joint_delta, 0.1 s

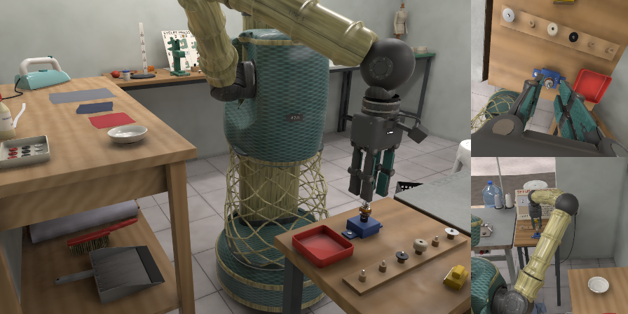R joints 132 17 44 90 -46 -66 27, 791 -35 104, 0 0 -100, 34 -94 0, 30. Torso joints 404. Base. Camera 1363 -382 420, -92 13 -38, 15 99 -1

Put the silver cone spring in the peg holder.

R498499499501499503500500
